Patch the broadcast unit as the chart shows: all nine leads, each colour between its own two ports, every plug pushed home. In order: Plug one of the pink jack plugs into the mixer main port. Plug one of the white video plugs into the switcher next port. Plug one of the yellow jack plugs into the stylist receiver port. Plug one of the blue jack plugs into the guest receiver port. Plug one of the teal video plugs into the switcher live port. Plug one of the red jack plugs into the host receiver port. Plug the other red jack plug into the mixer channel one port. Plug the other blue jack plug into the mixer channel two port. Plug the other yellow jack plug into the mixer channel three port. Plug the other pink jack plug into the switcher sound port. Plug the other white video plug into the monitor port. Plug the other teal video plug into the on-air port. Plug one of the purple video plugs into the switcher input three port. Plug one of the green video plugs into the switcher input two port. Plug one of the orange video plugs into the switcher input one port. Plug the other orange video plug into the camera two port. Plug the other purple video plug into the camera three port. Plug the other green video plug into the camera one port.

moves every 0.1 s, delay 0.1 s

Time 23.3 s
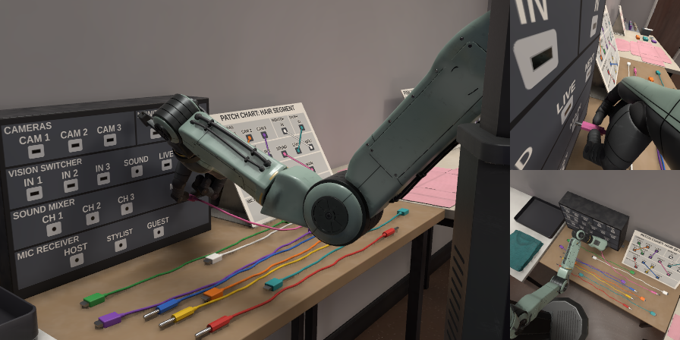C513 R464579528468590529567500575002t523540629i525569631m508554576r487552568e534558441

R500500500i499506499m500499508r500497507
Rt499498500m500498509r500497508
Rt500501500m500500507r500499507
Rm500500505r500499505
R501500499t500501500m500501504
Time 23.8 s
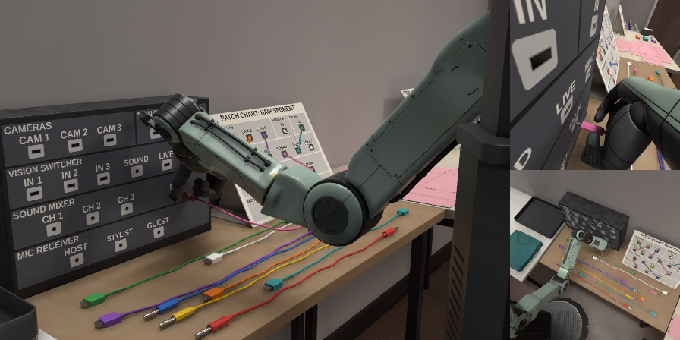C513 R464580528468590529567500575008t522536629i524576630m508552586r487549577e533557441

R503501498r500500502
R506502495
R509503492
R510503491t500501500i500498500
R508503493t500504500i501495500
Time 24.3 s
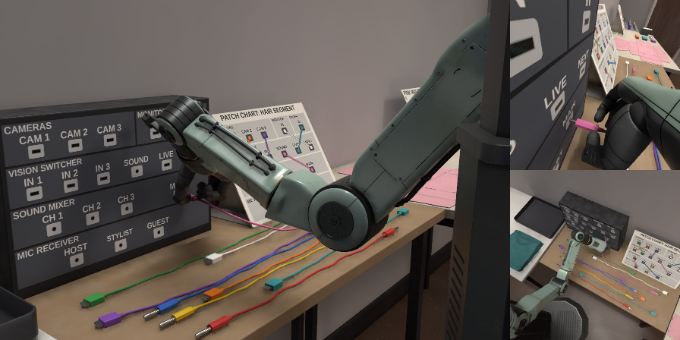C513 R467580525468590529567500574008t522537629i524576630m508553589r487549580e536560440

R505503495
Ri501495500
Rt500502500i500495500
R500500501t500502500i500495500
R500500501t500503500i500495500
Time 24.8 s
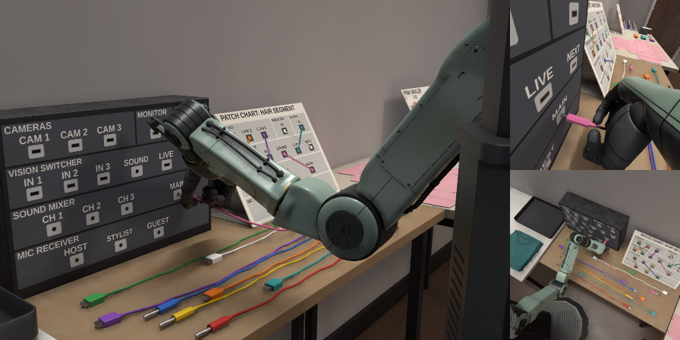C513 R469582523468590529567500575000t523541629i525568631m508553589r487549580e538562438

R499500501t500504500i501495500
R498500501t500504500
R497499502t500503498i500497498
R495499504t502511494i502489493m500500497r500500497
R493500506t503518490i503482489m500500496r500500496
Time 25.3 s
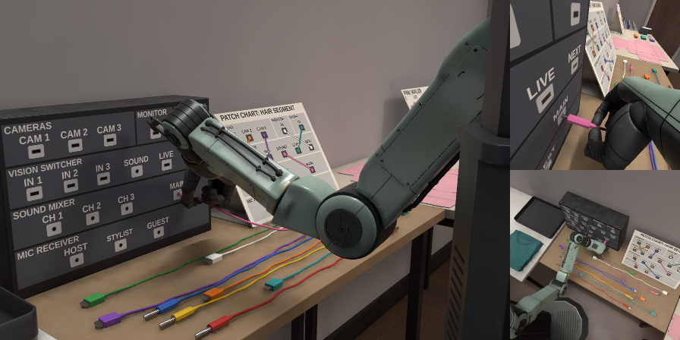C513 R469581524468590529567500574000t521544629i525565631m508553589r487549580e537561439

R491500506t504520489i504481488
R490498506t504518490m500500496r500500497
R490498506m500500496r500500497
R491498506m500500496r500500497
R493498505m500500496r500501497
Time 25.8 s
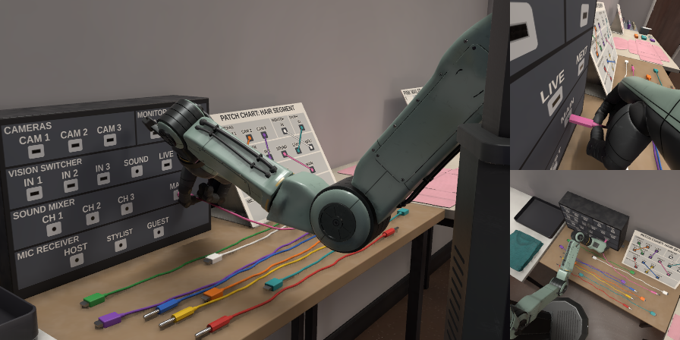C513 R467582526468590529567500574000t520547626i525564630m508553583r487549574e535559440

R495498504m500500496r500501497
hold
Rm500500497r500501497
hold
R495498503t505517492m500501498
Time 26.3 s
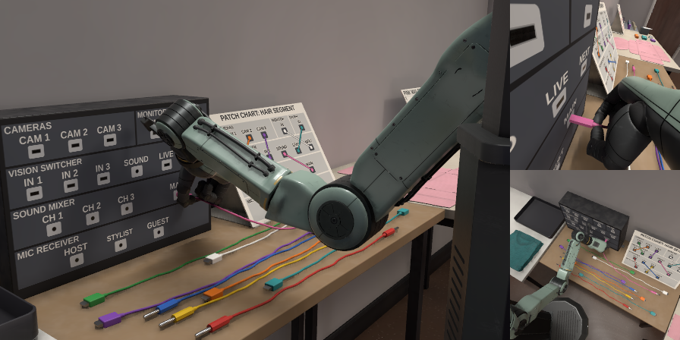C513 R466582526468590529567500574000t520547626i525564630m508553577r487550569e535559440

R497499501t504511495i503489493m500500502r500499502
R500499500500500500500t503499500i500502498m500497505r500499506
Rt502491502i499511500m500497509r500497508
R500500500t502489503i499512501m500500510r500498508
R501499500t501490502i499511501r500500506
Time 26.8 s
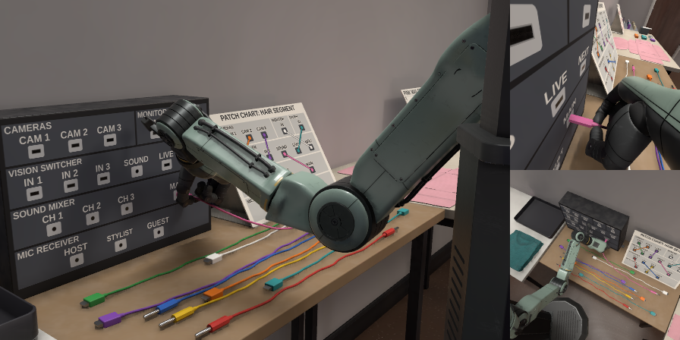C513 R466582526468590529567500574000t522542628i524571630m508550584r487548576e535559440

R502498499t500496501i499504501m500502504r500501503
R504493497i499500500
R507487494t500498500i500501500
R512486490500496500500i500502500
R515489488500492500500
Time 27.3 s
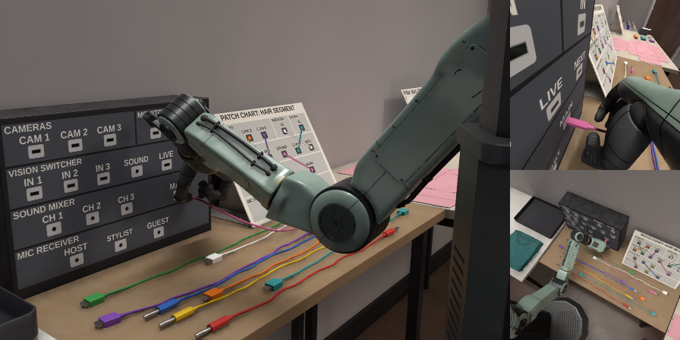C513 R468578524468590529566500575011t522534629i523578631m508553589r487548580e538561439

R516495488499488500500
R515500488499484500500
R513503488500482500500
R512504489500482500500
R510505490500482500500
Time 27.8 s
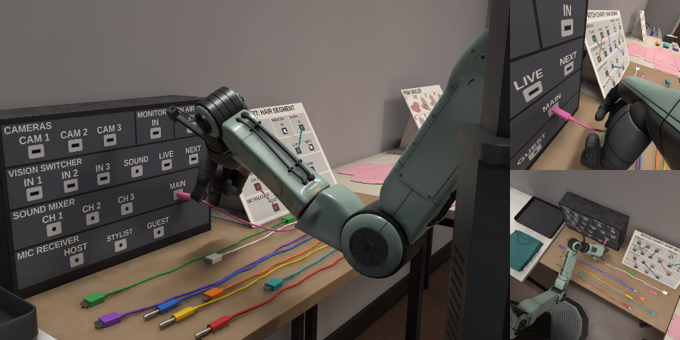C513 R476576517461590518543500590013t522533629i523579631m508553589r487548580e551569433

R509506491500482500500
R508506492500482500500
R508506493500482501500
R508507494500482501500
R508507494500482500500
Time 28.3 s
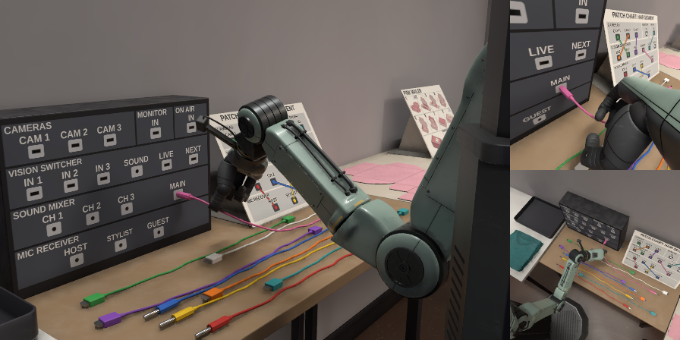C513 R481580511458590504509500600013t522533629i523579631m508553589r487548580e563574429

R506506495500482501500
R505507495500482501500
R505507495500482501500
R504507496500482501500
R503506497500482501500
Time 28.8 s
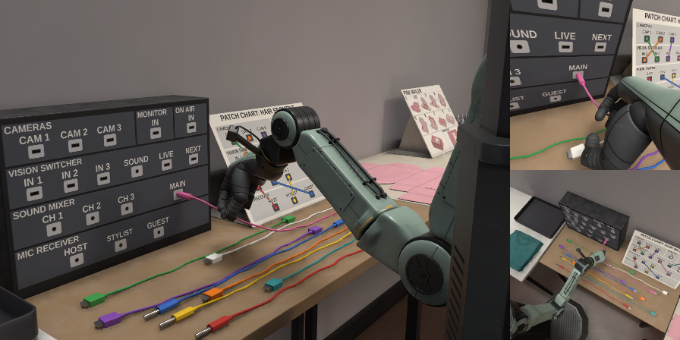C513 R484584508458590489474500596013t522533629i523579631m508553589r487548580e569575429

R502506498500482501500
R501507498500483501500
R501507499500483501500
R500507500500482501500
R498507501500482501500
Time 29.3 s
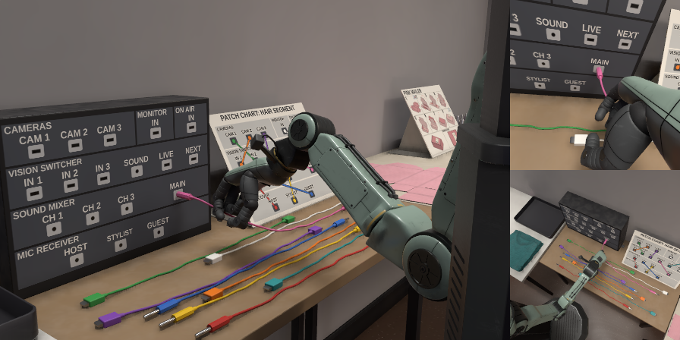C513 R485588506463590476442498582013t522533629i523579631m508553589r487548580e570574433

R497507503500482501500
R496508504499482501500
R494509505499483502500
R492511506499483502500
R493514506500486501500
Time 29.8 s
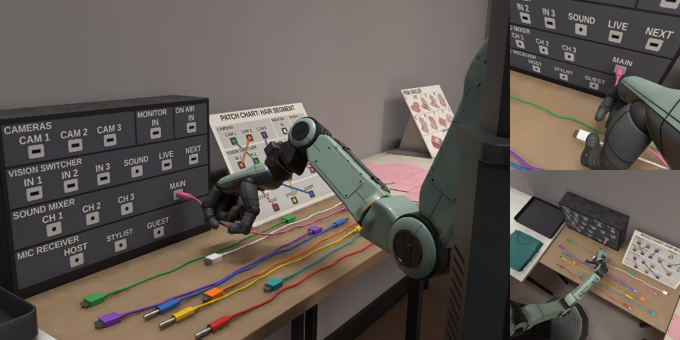C513 R483592507471589464420497559013t522533629i523579631m508553589r487548580e567571442

R494515505500491501500
R497510503
R499503501500499500500i500500499
hold
hold
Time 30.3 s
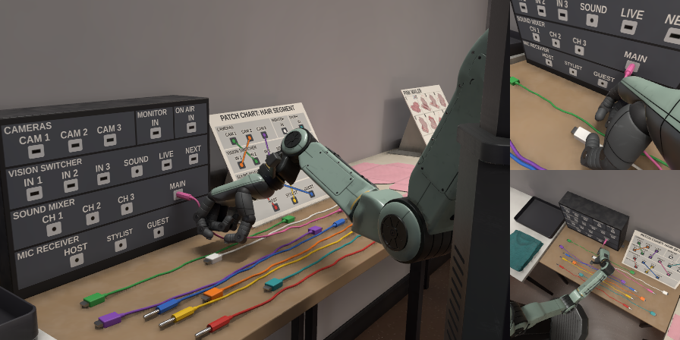C513 R481597509475588460411496546013t522533629i523579631m508553589r487548580e564568448

R497507494
R495514489
R495516490
R497514494i500500501
R499513497
